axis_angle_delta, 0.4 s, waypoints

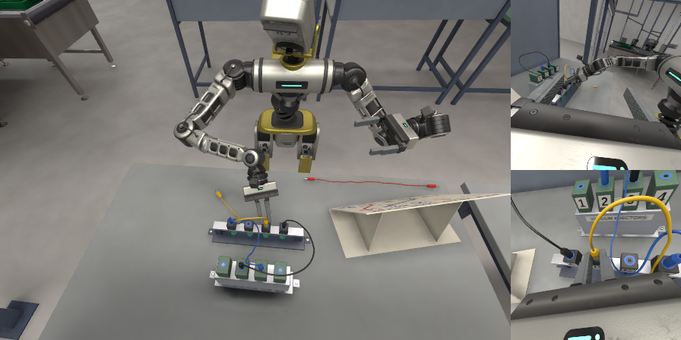R 559 -67 130, 75 23 -62, 29 -96 -1, 15. L 364 222 336, 20 -98 -7, -98 -20 -1, 110. Base. Camera 886 -36 842, -59 -10 -80, -10 99 -5

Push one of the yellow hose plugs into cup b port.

right position: 0.1 0.0 -2.3; rotation: -0.20 0.98 0.03 1.3; gripper: 0.0
left position: 0.1 0.0 -0.1; rotation: -0.25 0.97 -0.05 0.1
base: 0.0 0.0 0.0
